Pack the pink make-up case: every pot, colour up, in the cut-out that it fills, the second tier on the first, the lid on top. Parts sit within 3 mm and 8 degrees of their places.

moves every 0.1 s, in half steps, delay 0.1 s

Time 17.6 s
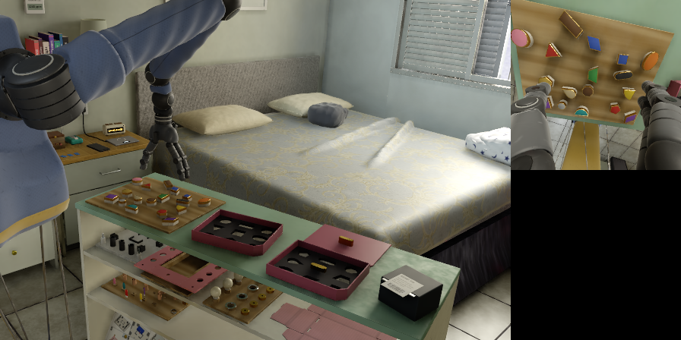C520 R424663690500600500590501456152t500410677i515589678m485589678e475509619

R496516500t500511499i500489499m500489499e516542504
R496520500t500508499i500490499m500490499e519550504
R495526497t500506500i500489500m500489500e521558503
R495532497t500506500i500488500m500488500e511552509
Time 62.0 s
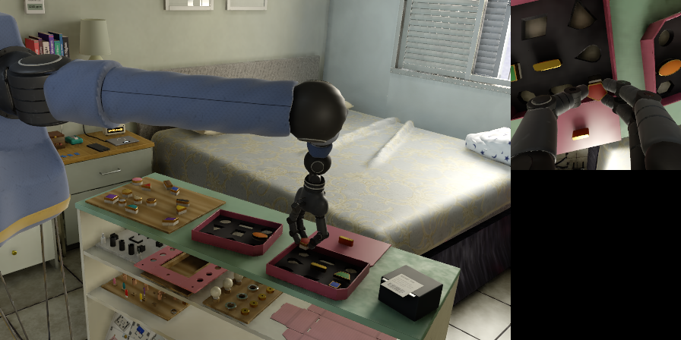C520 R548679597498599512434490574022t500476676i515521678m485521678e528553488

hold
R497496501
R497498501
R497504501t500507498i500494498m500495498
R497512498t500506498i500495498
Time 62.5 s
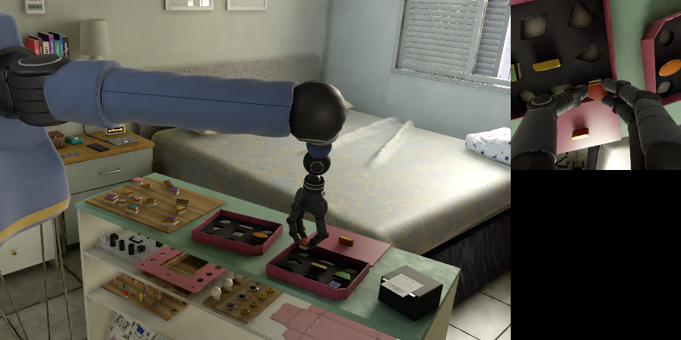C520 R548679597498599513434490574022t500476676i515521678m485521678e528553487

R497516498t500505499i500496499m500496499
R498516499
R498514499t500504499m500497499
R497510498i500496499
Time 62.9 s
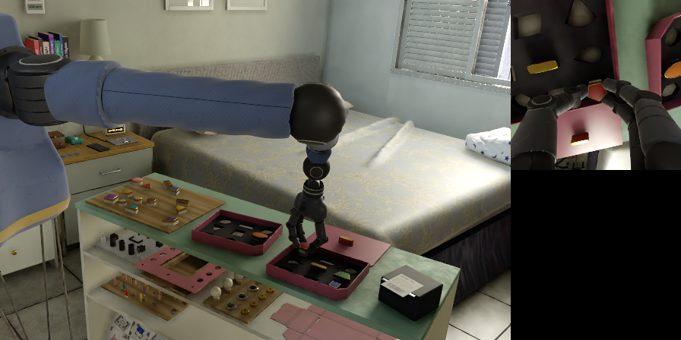C520 R548683597498599512434490574023t500476677i515521678m485521678e528554488

R496504500
R497500501
Rm500497499
Rt500504499
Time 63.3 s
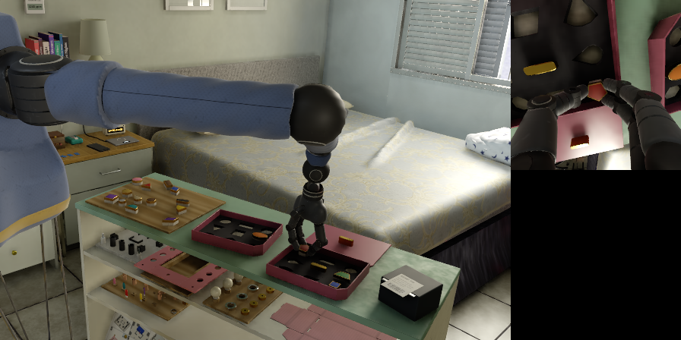C520 R548685597498599512434490574023t500476677i515521678m485521678e529555489

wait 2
Rt500502499i500498499m500499499
Rt500501500i500500501m500500501
R497494498t500499500i500502500m500502500
Rt500497500i500503500m500503500
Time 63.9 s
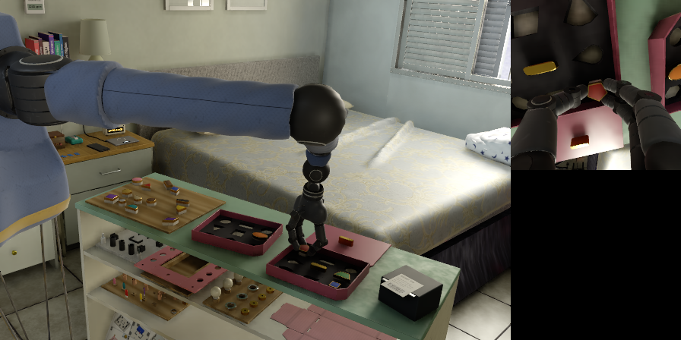C520 R548685597498599513434490574024t500475677i515522679m485522679e529555489

Rt500496500i500503500
R497492501i500502500m500502500
R497482501t500500499i500502500m500502500
R498472499t500501500
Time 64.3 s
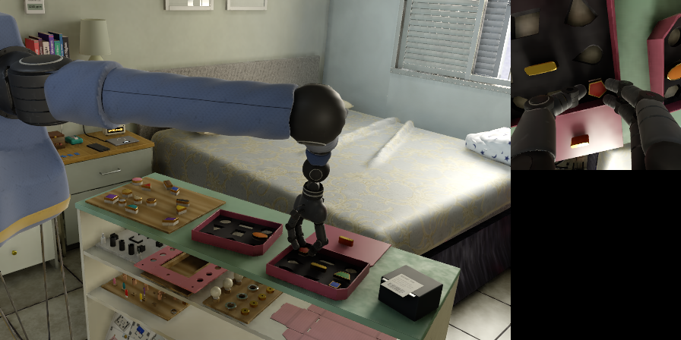C520 R548684597498599513434490574031t500471677i515525679m485524678e529555488

R498468499t500501500
R497472498i500500499
R496482500
hold
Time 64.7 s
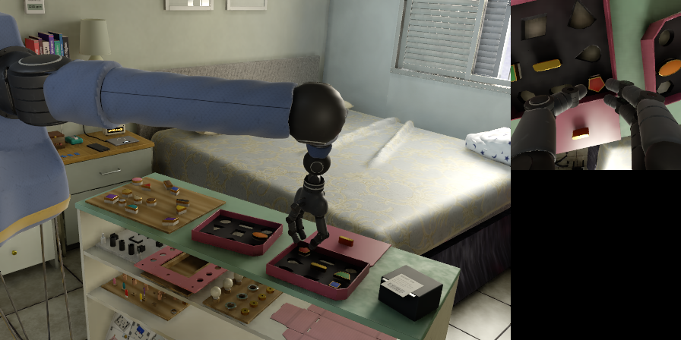C520 R548678597499599513434489574030t500473677i515525678m485526678e528554487

hold
hold
R484494512500498500500t500493500i500508500m500508500
R470490525500492500500e504492530
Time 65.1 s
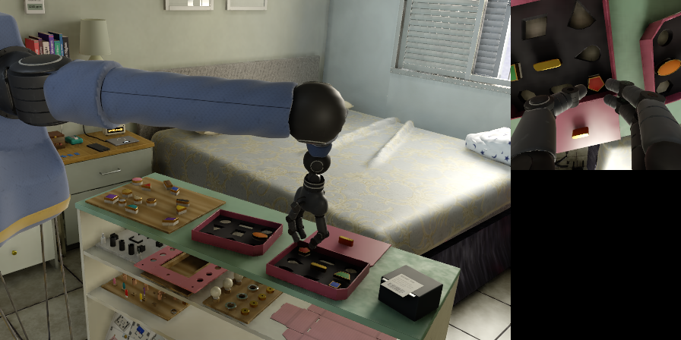C520 R548678597498599513434490574031t500472677i515526678m485526678e528554487

R456488542498488499500t500494500
R444486555498484499500
R427488569497478501500
R415490581497474501500e511490591
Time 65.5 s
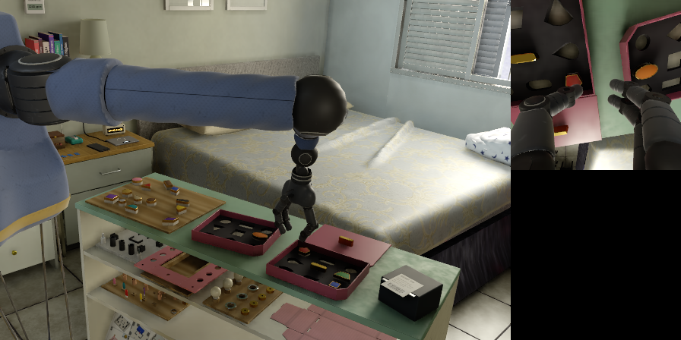C520 R535676609497599511425491565045t500465677i515533678m485533678e530552499

R409494589498472499500e508486603
R410494587498474499500
R411496585498474499500
R411496585498474499500e496496610
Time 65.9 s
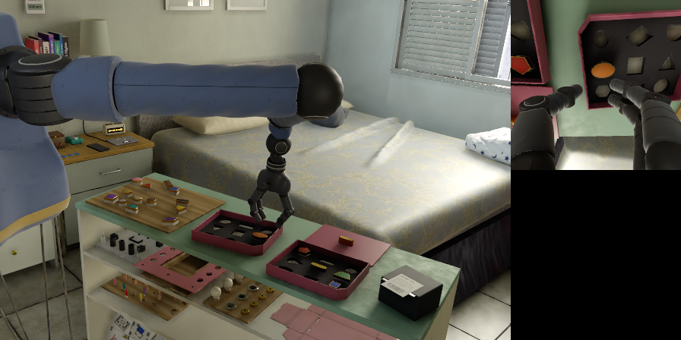C520 R516676628496600508413493549045t500465677i515533678m485534678e531549521

R410496587498472499500e491494614
R410496587498472499500e484496617
R410496587498474499500e480498617
R410496587498474499500e476502613
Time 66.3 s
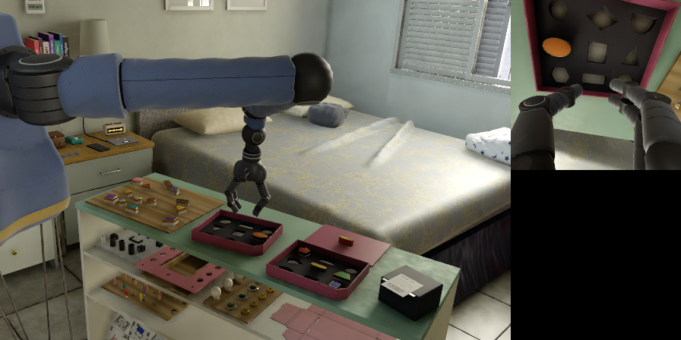C520 R499676645496600506406494532045t500465677i515533678m485534678e529548541

R410496587498472499500e469502616
R409498584499472497500e464502613
R410494587499474497500e457498613
R409500584498474499500e451504612
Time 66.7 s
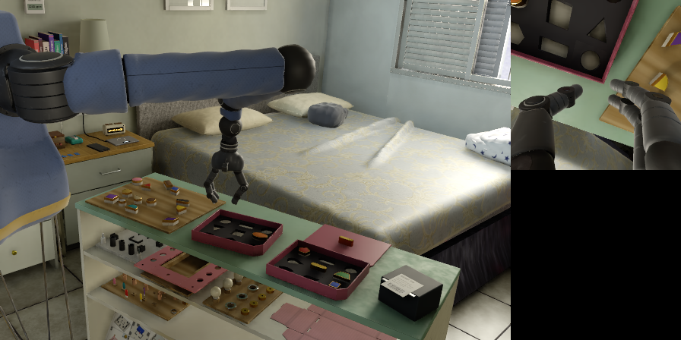C520 R480676664496600503401496513045t500465677i515533678m485534678e523546566

R413494586499474497500e449500607
R411496585499474497500e442502607
R408498586501472498500e433502607
R407500588501472498500
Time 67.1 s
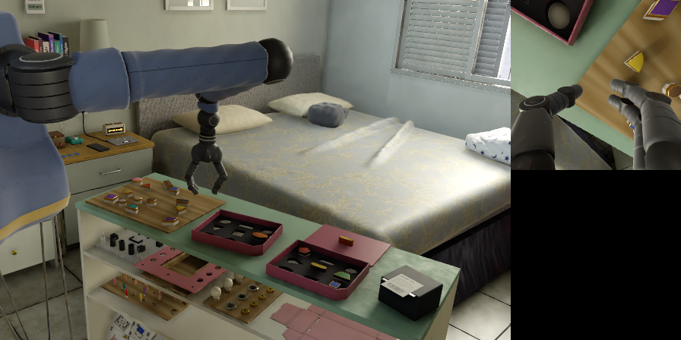C520 R458676685497600501401497490045t500465677i515533678m485534678e507546597

R411498590501474498500
R412504583499474497500
R420510572499476497500e421508587
R433512561501480498500
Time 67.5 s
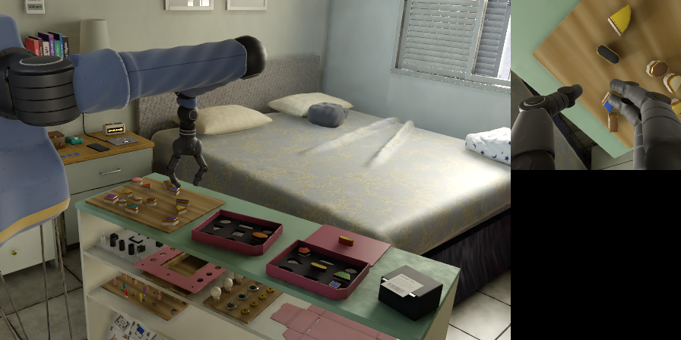C520 R442677701499600499404499473045t500465677i515533678m485534678e494547613

R452512544501486498500
R467512530501490498500
R482508515
R494504503
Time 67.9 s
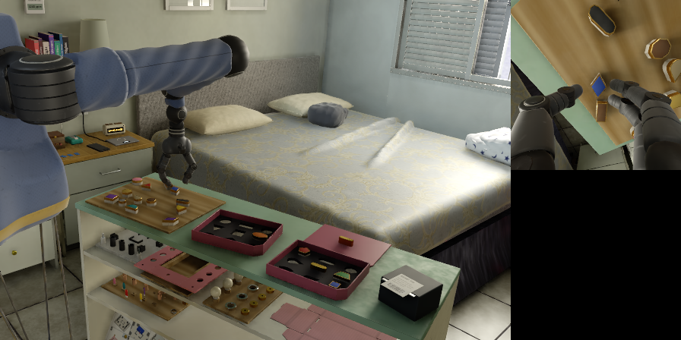C520 R432680710500600499407499463045t500465677i515533678m485534678e482549624

R498500499
hold
hold
hold
R497510498t500506500i500495500m500495500
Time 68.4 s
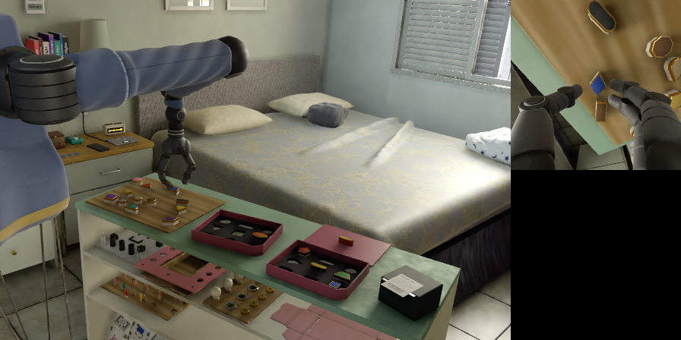C520 R432681710500600500407500463045t500465677i515533678m485534678e482549625

R495520497
R495524497t500506500m500495500
R497522498t500506500i500496500m500495500
R498518499t500506500i500496500m500495500
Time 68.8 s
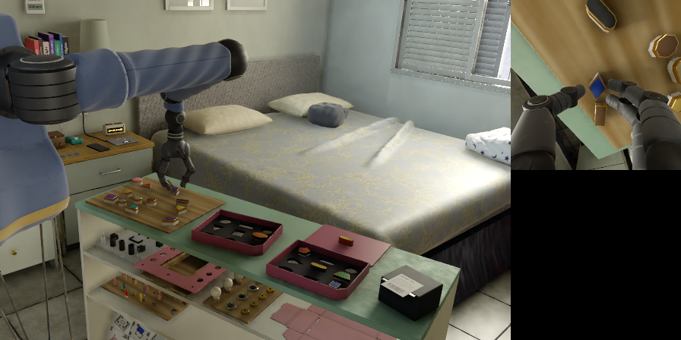C520 R432684710500600499407500464035t500471677i515529678m485529678e481552625

R498510499t500506500i500496500m500495500
Rt500506500i500496500m500495500
Rt500506500i500496500m500495500
Rt500501499i500501500m500499499
